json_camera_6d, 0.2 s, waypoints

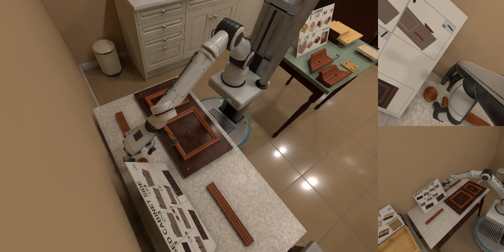R -227 146 836, -10 53 84, -86 37 -34, 38, tips 22 25 167, 22 108 169, 9 62 105, -14 57 94, -30 55 85. Base. Camera 873, 7 -51 -86
{"arm": {"position": [-0.227, 0.146, 0.836], "rotation": [0.493, 0.760, -0.424, -0.864, 0.373, -0.337], "gripper": 0.038, "thumb": [0.022, 0.025, 0.167], "index": [0.022, 0.108, 0.169], "middle": [0.009, 0.062, 0.105], "ring": [-0.014, 0.057, 0.094], "little": [-0.030, 0.055, 0.085]}, "base": [0.000, 0.000, 0.000]}

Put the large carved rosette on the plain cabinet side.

{"arm": {"position": [-0.234, 0.167, 0.839], "rotation": [0.533, 0.741, -0.408, -0.843, 0.424, -0.333], "gripper": 0.038, "thumb": [0.022, 0.025, 0.167], "index": [0.022, 0.108, 0.169], "middle": [0.009, 0.062, 0.105], "ring": [-0.014, 0.057, 0.093], "little": [-0.030, 0.056, 0.084]}, "base": [0.000, 0.000, 0.000]}
